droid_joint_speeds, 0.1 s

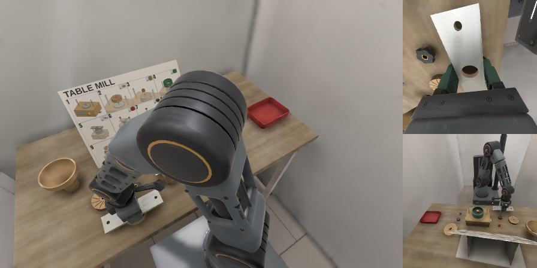R joints -40 11 136 0 33 130, 298 201 54, 1 0 -100, -100 -1 -1, 52. Torso joints 488. Base. Camera 7 128 662, 56 -33 -76, -51 -86 0

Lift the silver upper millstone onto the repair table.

[-0.01, 0.18, 0.01, 0.00, -0.19, 0.01, 0.55, 0.000, 0.000, 0.000, 0.00]
